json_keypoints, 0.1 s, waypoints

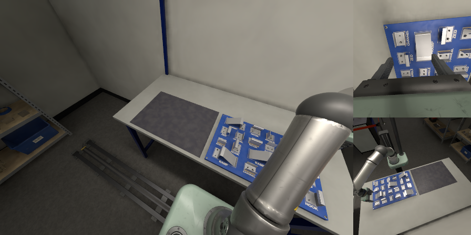R 563 -298 155, 0 0 -100, -100 1 0, 90. Base. Camera -1 187 660, 56 30 -77, 47 -88 0
{"arm": {"points": [562.9, -298.1, 275.2, 618.4, -298.6, 155.4, 508.5, -297.7, 154.9]}, "base": [0.0, 0.0, 0.000]}

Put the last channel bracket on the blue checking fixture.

{"arm": {"points": [557.3, -294.5, 284.4, 611.8, -294.3, 164.2, 501.9, -294.8, 164.7]}, "base": [0.1, 0.3, 0.000]}
